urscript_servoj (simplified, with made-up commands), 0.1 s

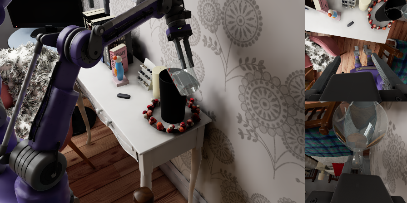R joints -6 30 78 -36 104 -60, 504 -259 329, -29 -59 -75, 90 -44 0, 17. L joints -14 11 47 -2 82 14, 407 78 483, 0 0 -100, 0 -100 0, 80. Torso joints 285. Camera -219 -792 852, 57 56 -61, 69 -73 -3
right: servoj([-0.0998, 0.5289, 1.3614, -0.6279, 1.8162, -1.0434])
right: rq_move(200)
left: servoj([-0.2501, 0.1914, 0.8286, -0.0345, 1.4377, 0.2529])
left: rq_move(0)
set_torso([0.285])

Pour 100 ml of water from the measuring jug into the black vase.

right: servoj([-0.1117, 0.5493, 1.3556, -0.6518, 1.8417, -1.0431])
right: rq_move(255)
